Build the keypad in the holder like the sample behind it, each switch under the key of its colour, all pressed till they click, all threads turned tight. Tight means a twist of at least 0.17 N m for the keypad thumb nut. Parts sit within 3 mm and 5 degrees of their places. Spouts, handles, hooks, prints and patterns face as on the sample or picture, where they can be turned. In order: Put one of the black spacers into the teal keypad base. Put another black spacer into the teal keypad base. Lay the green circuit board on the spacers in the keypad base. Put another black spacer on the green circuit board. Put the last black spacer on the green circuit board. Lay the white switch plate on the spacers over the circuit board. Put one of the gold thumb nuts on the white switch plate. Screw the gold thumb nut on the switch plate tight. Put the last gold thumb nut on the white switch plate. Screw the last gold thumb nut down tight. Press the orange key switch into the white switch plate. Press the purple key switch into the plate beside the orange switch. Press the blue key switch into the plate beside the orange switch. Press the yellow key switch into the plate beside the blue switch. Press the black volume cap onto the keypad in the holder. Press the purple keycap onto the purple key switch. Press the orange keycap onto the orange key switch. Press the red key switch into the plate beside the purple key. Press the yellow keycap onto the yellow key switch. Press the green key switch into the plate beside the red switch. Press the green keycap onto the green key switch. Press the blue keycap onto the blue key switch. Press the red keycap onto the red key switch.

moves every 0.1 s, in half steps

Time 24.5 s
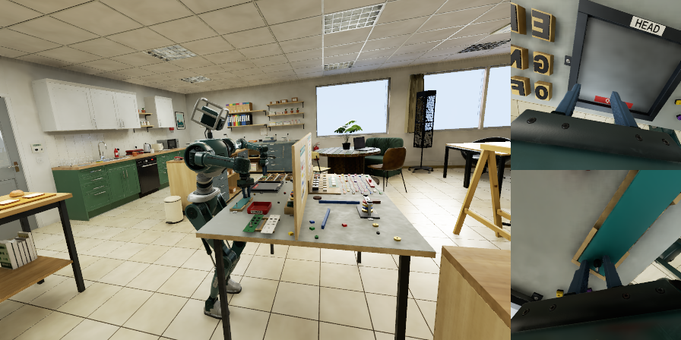C510 R478617625500600500415500447026e479547551 L514597716500600500473500404050e464534772

hold
hold
hold
hold
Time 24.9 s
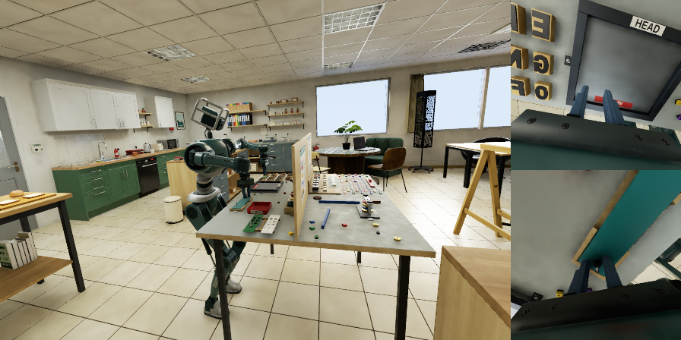C510 R478617625500600500415500447026e479547551 L514597716500600500473500404028e464534772

R499494499 L501500493
R499470499 L504502469
R500444492500502500500 L509504440
R501438469500510500500 L513508414
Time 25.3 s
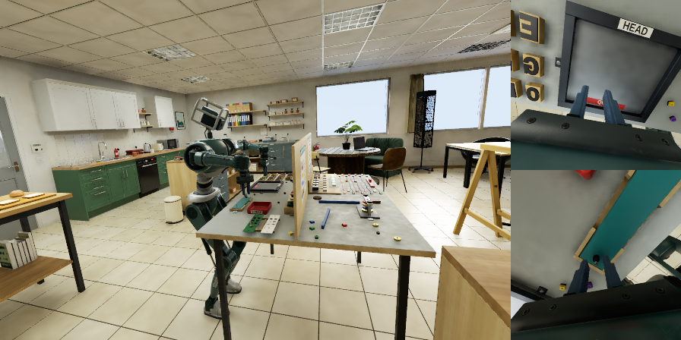C510 R478609624500600500415500448027e479544550 L515598708500600500473500404028e469537771

R505450442500520500500 L517508396
R508472415500526500500 L518508389
R508490399500526500500 L516508387
R508498391500526500500 L516510387
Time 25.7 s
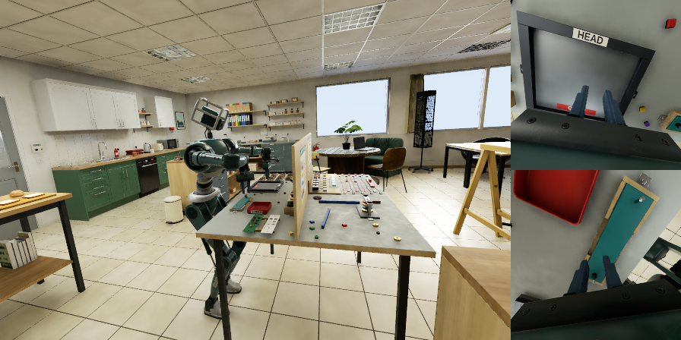C510 R479604605500600500407500464027e468539534 L518600685500600500473500404028e490550758

R508498391500526500500 L516510387500502500500e585538410
R508496391500528500500 L516510387
R508496391500528500500e401488439 L516508387
R508496391500528500500e400488449 L516508387
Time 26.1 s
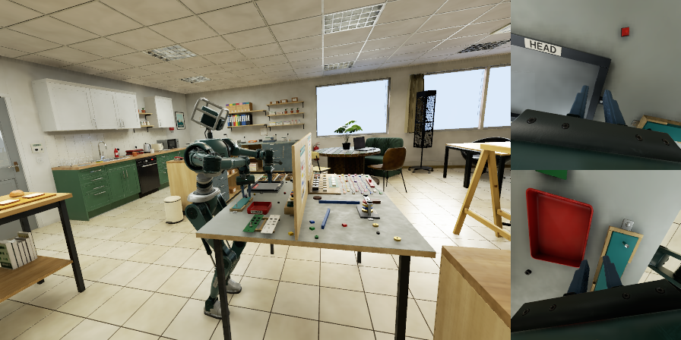C510 R481603582500600501401500484027e447537518 L521602662499600500472500404028e506557738

R510498392500526500500 L516508387
R510498392499526501500 L518508389
R510498392499528501500 L516510387
R509496389500528500500 L518510389
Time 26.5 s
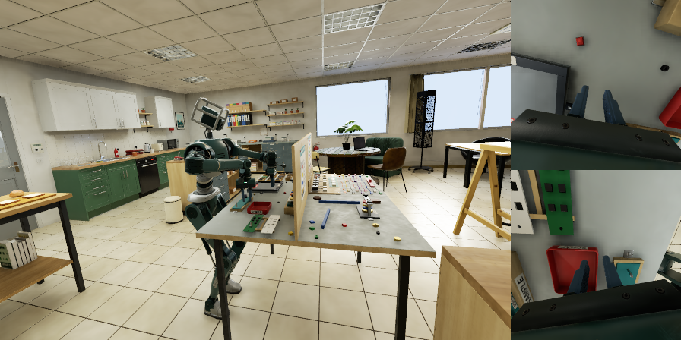C510 R483603559499600501400499503027e428537512 L525603638499600500472500404028e515560715

R509496389499528499500 L516508387499502499500
R508496393499526499500 L518508389
R508498399500526500500 L518510389
R508498412500522500500 L517512390
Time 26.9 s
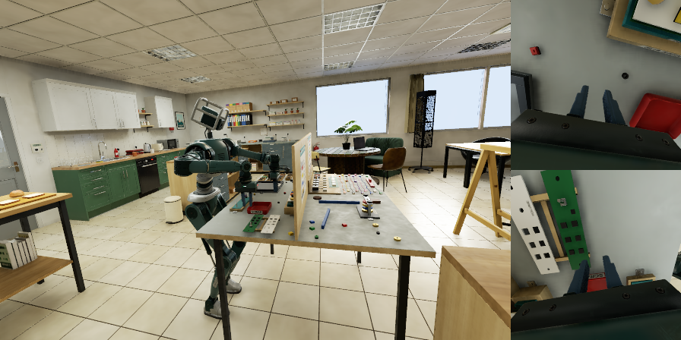C510 R484602537500600501403500522027e416537510 L528605615499600500472500404028e517559692

R506498432499516501500 L517518399
R503498464497508500500 L514532426
R502500489 L509540454
L505528480
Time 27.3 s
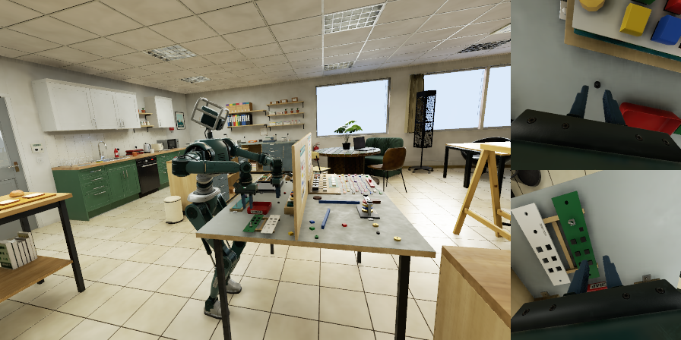C510 R485602530500600500404500527027e413537510 L530612601499600500472500404028e514559675

R501500501500500500500 L503510494
hold
hold
hold
L500502500
